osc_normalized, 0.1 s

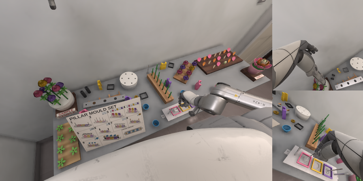R 323 -398 135, 4 -1 -100, 100 1 4, 0, tips 17 41 135, 18 58 136, 7 47 77, -10 44 68. L 637 78 642, 0 0 -100, -100 0 0, 104, tips 9 10 133, 25 -112 135, 6 -113 135, -11 -113 131. Base. Head -19 57. Camera 120 -25 782, 51 -17 -84, -32 -95 0

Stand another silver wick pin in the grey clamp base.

[0.002, 0.001, -0.017, 0.000, 0.000, 0.000, 1.00, 0.000, 0.000, 0.000, 0.000, 0.000, 0.000, 0.000, 0.000, 0.000, 0.000, 0.000, 0.000, 0.000, 0.000, 0.000, 0.000, 0.000, 0.000, -1.00, 0.000, 0.000, 0.000, 0.000, 0.000, 0.000, 0.000, 0.000, 0.000, 0.000, 0.000, 0.000, 0.000, 0.000, 0.000, 0.000, 0.000]
